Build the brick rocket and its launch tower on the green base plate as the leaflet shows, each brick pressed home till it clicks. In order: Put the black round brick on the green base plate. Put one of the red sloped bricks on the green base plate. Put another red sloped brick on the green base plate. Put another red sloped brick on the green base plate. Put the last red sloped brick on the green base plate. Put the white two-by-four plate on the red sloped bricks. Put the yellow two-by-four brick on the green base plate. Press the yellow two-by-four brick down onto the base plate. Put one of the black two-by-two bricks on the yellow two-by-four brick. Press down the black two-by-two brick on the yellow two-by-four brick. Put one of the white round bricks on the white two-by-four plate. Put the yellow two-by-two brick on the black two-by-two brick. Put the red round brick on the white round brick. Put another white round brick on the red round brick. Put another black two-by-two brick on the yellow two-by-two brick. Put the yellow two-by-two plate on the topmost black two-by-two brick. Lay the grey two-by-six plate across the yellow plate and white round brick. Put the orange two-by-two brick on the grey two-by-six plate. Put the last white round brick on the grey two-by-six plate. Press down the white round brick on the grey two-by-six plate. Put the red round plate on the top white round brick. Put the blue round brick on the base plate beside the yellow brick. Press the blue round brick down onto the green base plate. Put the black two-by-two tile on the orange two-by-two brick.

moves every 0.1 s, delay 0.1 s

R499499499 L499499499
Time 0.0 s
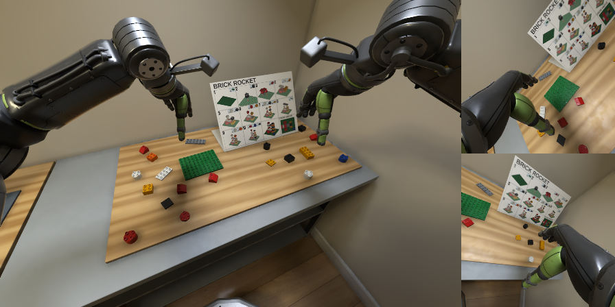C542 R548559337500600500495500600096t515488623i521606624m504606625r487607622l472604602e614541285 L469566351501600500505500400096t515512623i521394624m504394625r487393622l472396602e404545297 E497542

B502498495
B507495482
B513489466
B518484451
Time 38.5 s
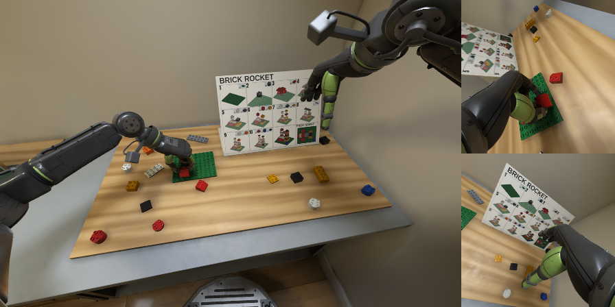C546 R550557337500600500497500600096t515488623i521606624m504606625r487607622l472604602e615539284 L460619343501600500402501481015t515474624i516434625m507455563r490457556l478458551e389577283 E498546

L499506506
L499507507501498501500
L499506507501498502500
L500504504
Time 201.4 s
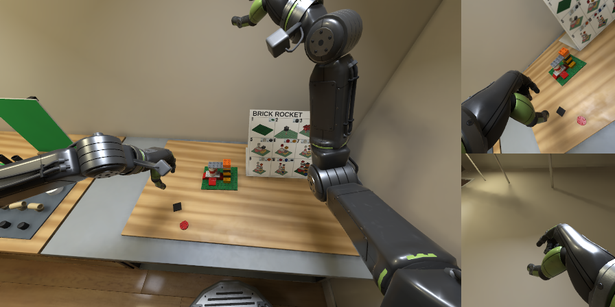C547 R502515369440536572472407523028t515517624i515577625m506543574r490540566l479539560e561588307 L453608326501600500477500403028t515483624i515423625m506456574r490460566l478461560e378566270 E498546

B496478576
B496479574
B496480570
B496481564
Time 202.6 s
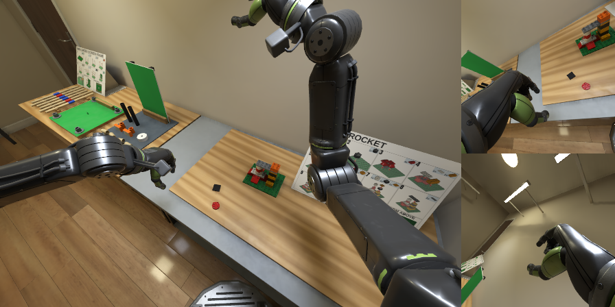C546 R502515369440536572472407523028t515517624i515577625m506543574r490540566l479539560e561588308 L453608326501600500477500403028t515483624i515423625m506456574r490460566l478461560e377566270 E498546

E485500
E458500
E427500
E407500
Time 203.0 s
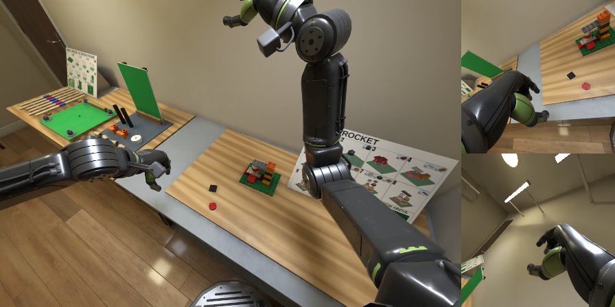C547 R494515369436536568471407521028t515517624i515577625m506543574r490540566l479539560e556588311 L447608323501600500483500401028t515483624i515423625m506456574r490460566l478461560e375566262 E495546

E406500
E426500
hold
hold
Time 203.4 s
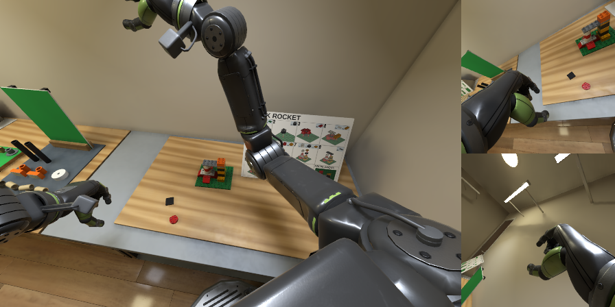C546 R442515356415536539465407509028t515517624i515577625m506543574r490540566l479539560e521588326 L416608296501600500521500402028t515483624i515423625m506456574r490460566l478461560e372566213 E473546

hold
hold
hold
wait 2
R513504500499502498500t500497500i500502500e516500507
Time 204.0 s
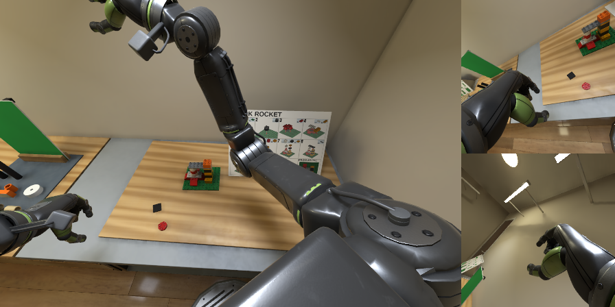C546 R433515352413536534464407506028t515517624i515577625m506543574r490540566l479539560e515588327 L411608290501600500528500404028t515483624i515423625m506456574r490460566l478461560e373566204 E469546

R525510501499504496500e528503510
R537514502498507495500e529507507
R544517502497508494500
R547519502497508492500
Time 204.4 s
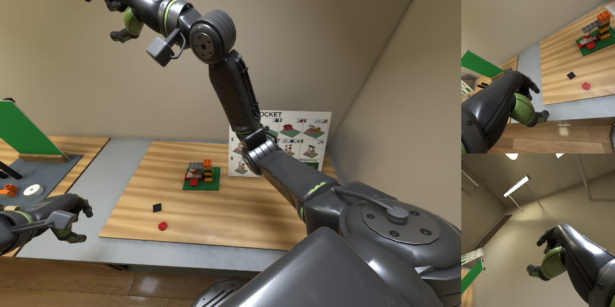C546 R443519353417540539460409510031t515515624i515579625m506543574r490540566l479539560e524589330 L412608290501600500528500404028t515483624i515423625m506456574r490460566l478461560e373566204 E469546

R547520503497509492500
R548520503496509492500
R548521503496509492500
R548520504496509492500
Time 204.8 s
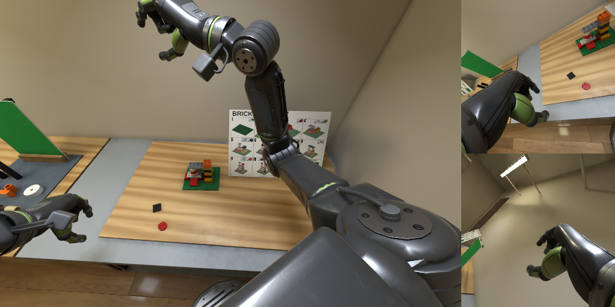C546 R464529355428551547453414521031t515515624i515579625m506543574r490540566l479539560e539593331 L411608290501600500528500404028t515483624i515423625m506456574r490460566l478461560e373566204 E469546

R547520504495509493500e534506496
R547520503495509493500e533506493
R547520503495509493500e535505491
R548519504494509493500e536505490
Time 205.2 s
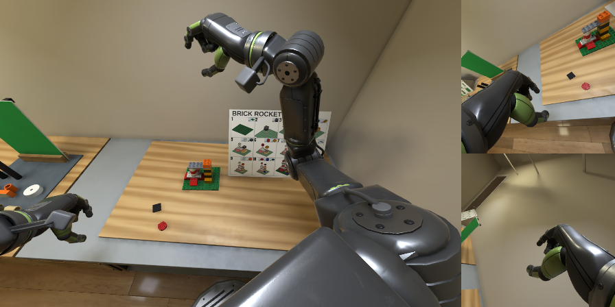C546 R482537356439560551448421532031t515515624i515579625m506543574r490540566l479539560e555596329 L411608290501600500528500404028t515483624i515423625m506456574r490460566l478461560e373565204 E469546

R547520504494509494500e533506487
R547520504494509494500e531507485
R547520504494509494500e529507483
R547520504494510494500e525507483
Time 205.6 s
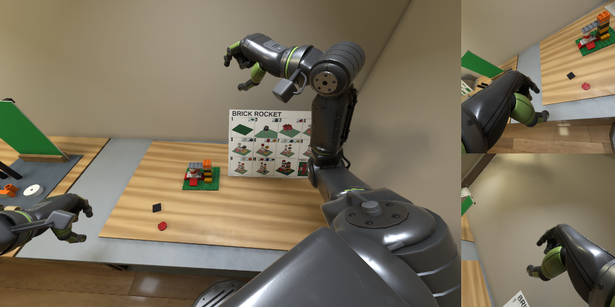C546 R507548358454571553446430547031t515515624i515579625m506543574r490540566l479539560e570600323 L411608290501600500528500404028t515483624i515423625m506456574r490460566l478461560e372566204 E469546

R546519504494510494500e521508483
R546519505493509494500e518508483
R547520505493509495500
R547520505493509495500
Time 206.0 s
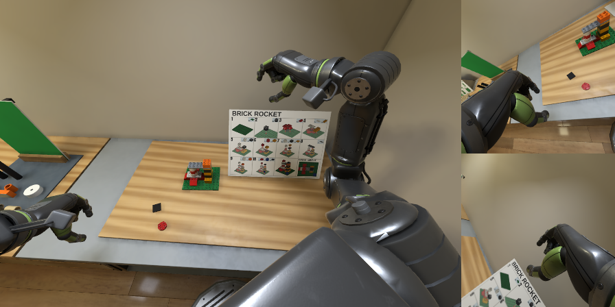C546 R526556360466579552448439560031t515515624i515579625m506543574r490540566l479539560e579604315 L411608291501600500528500404028t515483624i515423625m506456574r490460566l478461560e372566204 E469546

R547520505492509495500
R547520504492509496500e521504478
R547520505493510496500e521503477
R547520505493510496500e515503481
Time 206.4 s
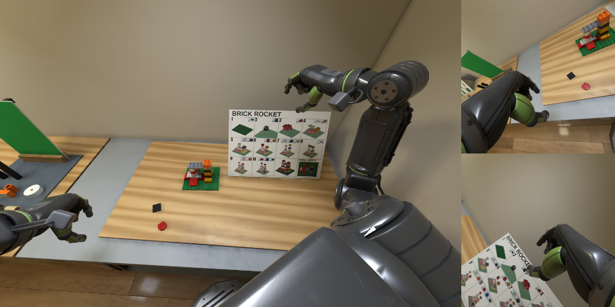C546 R550567362479587545454451574031t515515624i515579625m506543574r490540566l479539560e586607306 L411608291501600500528500404028t515483624i515423625m506456574r490460566l478461560e372566204 E469546

R546520505492509496500e518500479
R547520505492509497500e517499480
R547520505493510497500e511501485
R546523506492510497500
